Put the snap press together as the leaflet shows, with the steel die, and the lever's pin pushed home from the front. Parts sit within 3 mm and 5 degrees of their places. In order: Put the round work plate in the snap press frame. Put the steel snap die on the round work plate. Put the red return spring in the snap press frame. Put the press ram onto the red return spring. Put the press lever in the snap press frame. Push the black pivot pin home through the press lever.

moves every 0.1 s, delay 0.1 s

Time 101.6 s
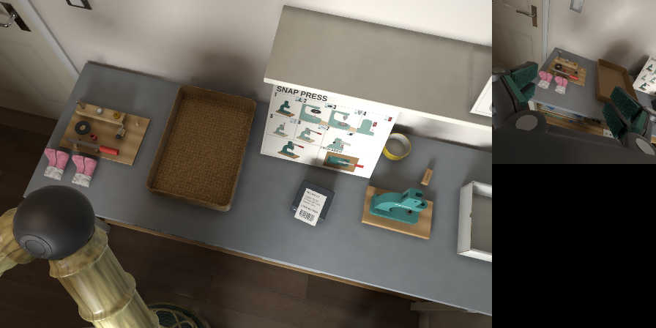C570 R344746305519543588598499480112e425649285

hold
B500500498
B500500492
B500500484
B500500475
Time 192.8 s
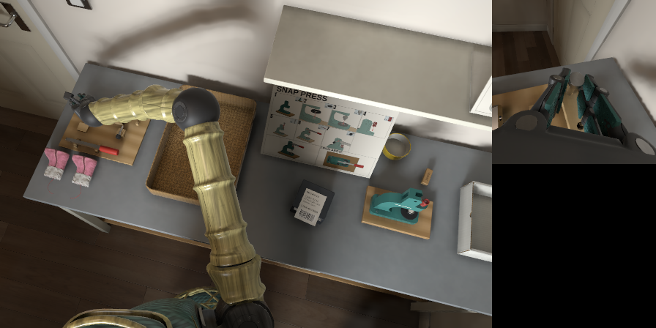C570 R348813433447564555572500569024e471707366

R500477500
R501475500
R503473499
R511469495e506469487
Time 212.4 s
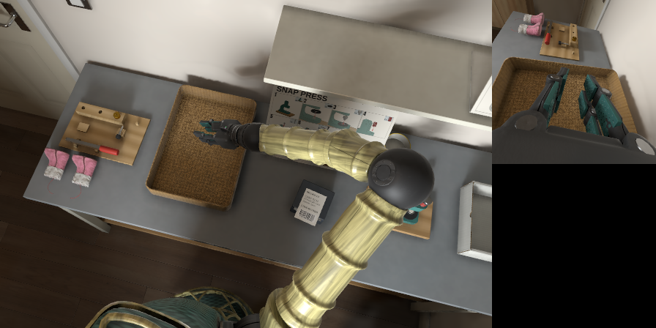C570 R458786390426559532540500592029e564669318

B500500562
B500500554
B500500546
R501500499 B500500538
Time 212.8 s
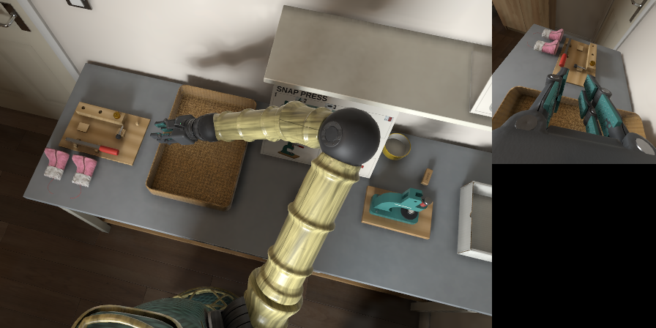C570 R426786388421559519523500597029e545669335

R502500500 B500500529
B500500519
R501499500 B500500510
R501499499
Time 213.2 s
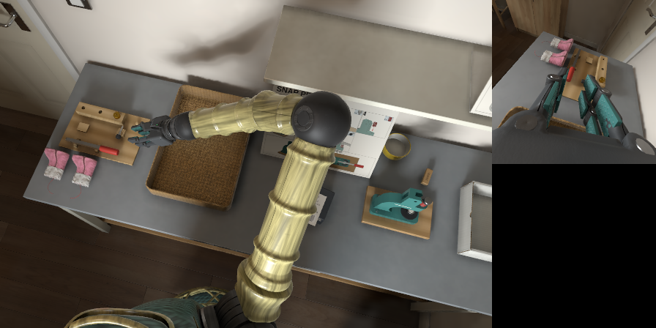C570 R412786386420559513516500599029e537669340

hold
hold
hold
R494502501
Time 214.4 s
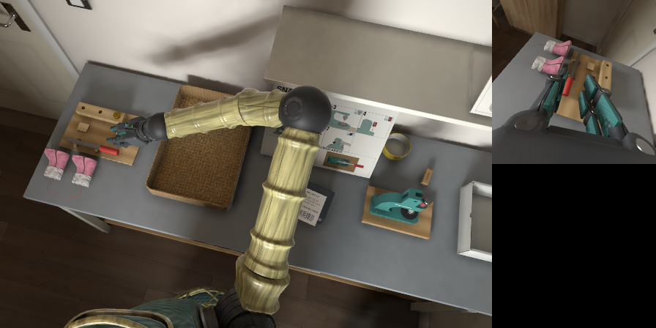C570 R390794390422561515519500598029e532696359

R449518510500503499500e468544526
R449521509500503499500e463542523
R452523510500504499500e460538519
R453525509500503499500
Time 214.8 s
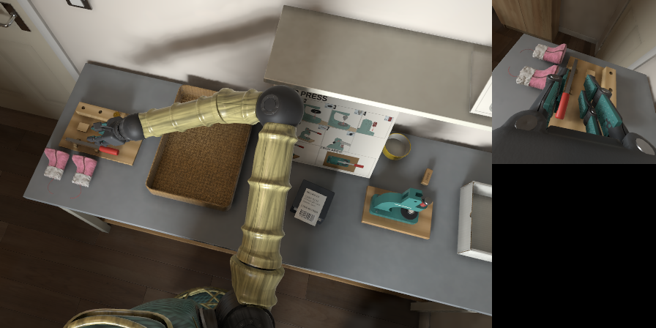C570 R370803394425563518524500597029e515710368

R463529506500502499500
R476532504
R490526503
R498518501
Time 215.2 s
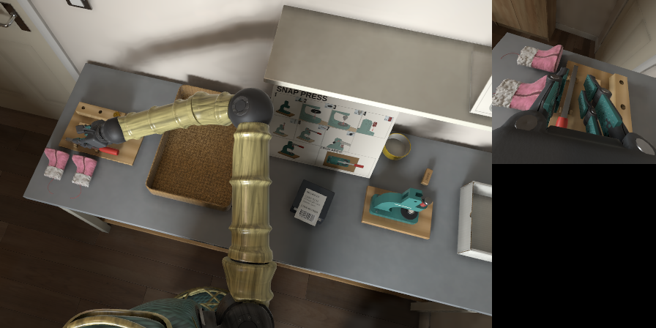C570 R356815397426565520526500597029e504722373

R499509499501501500500
hold
hold
hold
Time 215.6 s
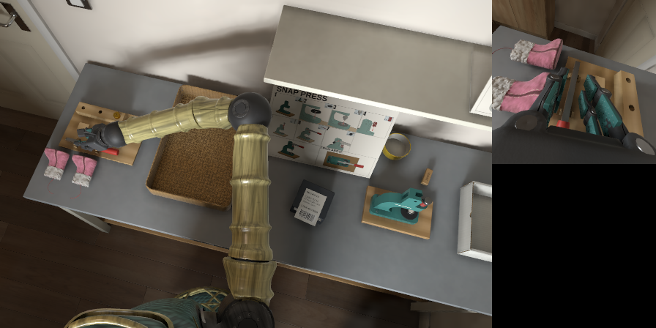C570 R355819397426564521527500596029e504727373

R501504501500500501500
R501508502
R502515502
R501518501
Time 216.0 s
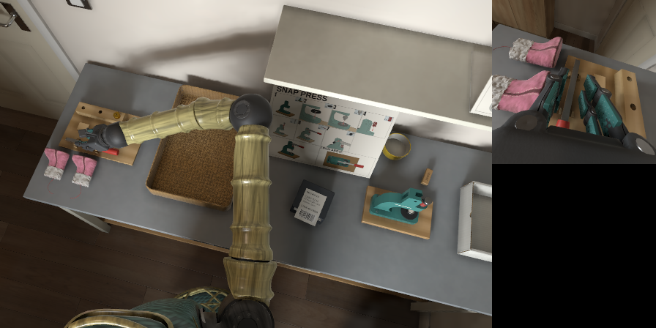C570 R356821398426564521527500596029e505730374

R500517500500501500500
R500510500
R500505499
hold
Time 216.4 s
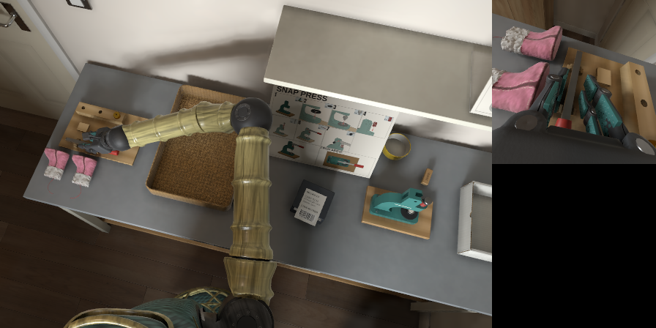C570 R356827398426564521528500596029e506736375

R499500499
hold
R499500499500499500470
hold
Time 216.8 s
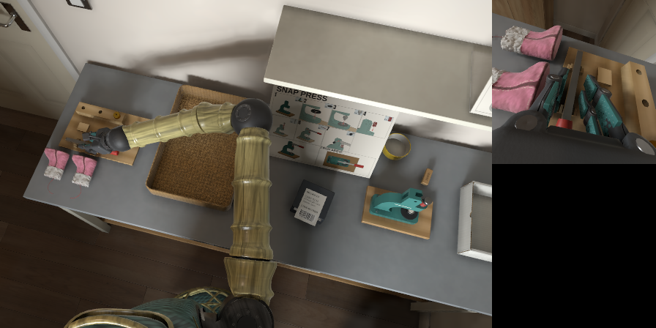C570 R356827398426564521527500596029e506736375

R500500500500500500500
hold
R500499500
hold
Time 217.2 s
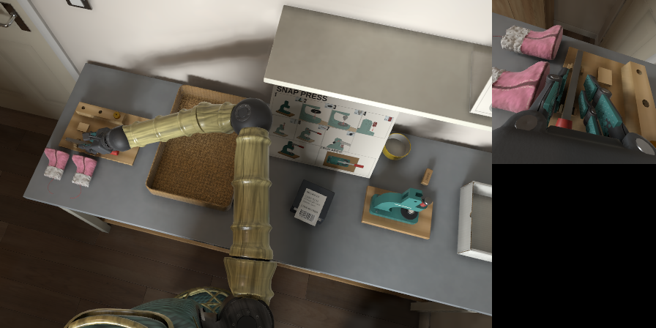C570 R356827398426564521527500596023e506736375

hold
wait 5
R499500499
hold
hold
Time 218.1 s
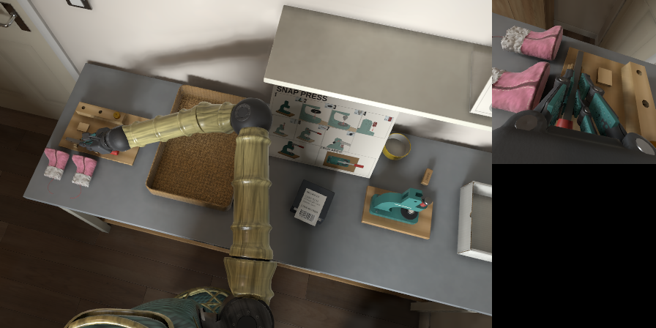C570 R356827398426564521527500596012e506736375

R499500500
hold
R499499500
R500495500
R500489500
R501480500
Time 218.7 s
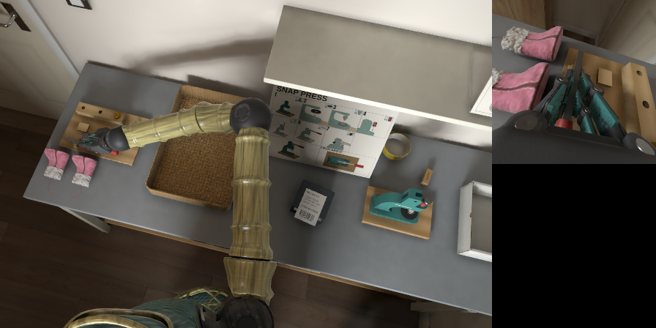C570 R356826398426564521527500596012e506735375

R503474499
R512469496500499499500
R524466493500498499500
R537470491499497498500
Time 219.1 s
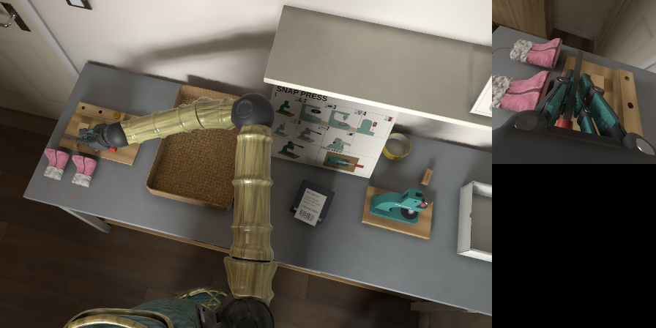C570 R359815397426564521527500596012e510721372

R546478489499496498500
R549483487499496497500
R549485487499496497500e519443475
R544486488499496497500e506440472
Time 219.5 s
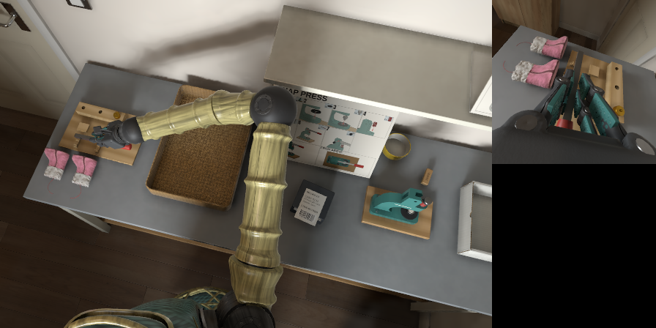C570 R378806392426566516521500598012e523701364

R538489490499497498500e485431467
R535490491500498498500e473428463
R540489488500497497500e478435461
R548487487500496497500
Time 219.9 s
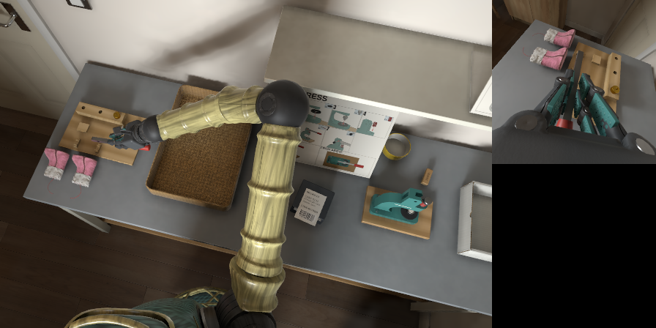C570 R395801387427567512517500599012e519676351

R553487486499496497500
R552488486499496497500
R549488486499495497500
R550488486500495497500
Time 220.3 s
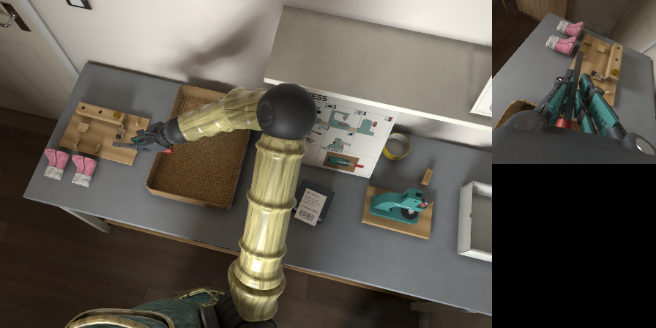C570 R416796381428569508511500599012e521660336

R551487486500495497500
R551487486499495497500
R551488486499496497500e503476468
R549488487500496497500e505479470
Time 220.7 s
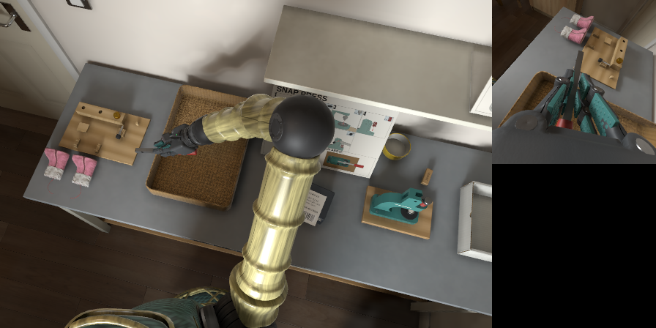C570 R438790375430571503504500600012e526649323

R545489488500496497500e504482473
R539490490499496497500e502485477
R527494492e499490484
R516496495500498499500e498494491
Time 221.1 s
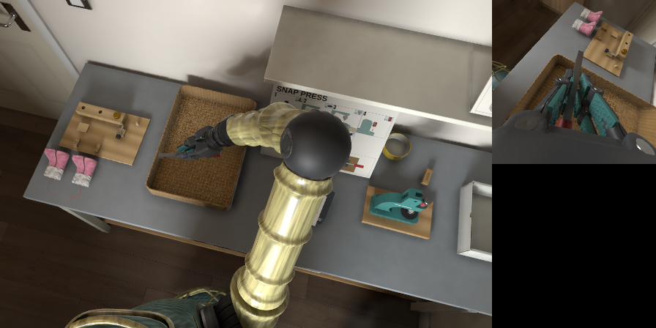C570 R456786370432573499499500600012e529644313

R507498498e497497496
R503500500500500499500e498499499
R501500500
hold
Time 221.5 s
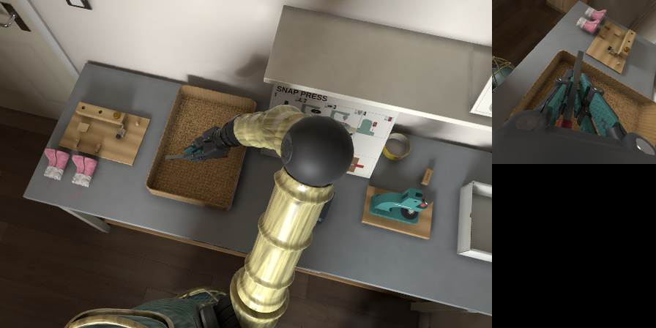C570 R459786370432574499498500600012e529643312

hold
B500500496
B500500487
B500500477
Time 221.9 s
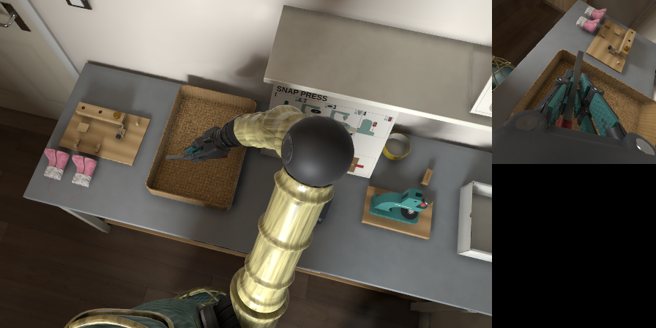C570 R460786370433574499499500600012e530643311

R502499499 B500500467
B500500458
R501499500 B500500449
B500500442
